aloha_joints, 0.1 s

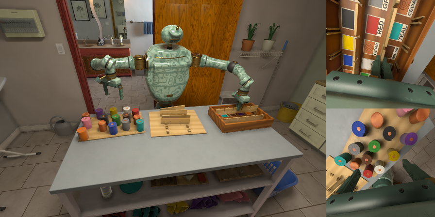R joints 98 89 -72 116 -132 133 -161, 371 -450 1033, -1 0 -100, -65 -76 1, 110. L joints 89 63 -83 88 118 -105 -35, 521 415 904, 0 0 -100, -100 6 0, 4. Torso joints 279. Base. Camera 1300 -377 1492, -82 23 -53, 25 97 2
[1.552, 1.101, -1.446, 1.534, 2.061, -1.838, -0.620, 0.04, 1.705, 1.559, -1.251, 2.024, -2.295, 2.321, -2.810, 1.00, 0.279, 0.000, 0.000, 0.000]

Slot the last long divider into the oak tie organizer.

[1.537, 1.101, -1.446, 1.534, 2.044, -1.820, -0.627, 0.00, 1.705, 1.559, -1.251, 2.024, -2.295, 2.321, -2.810, 1.00, 0.279, 0.000, 0.000, 0.000]
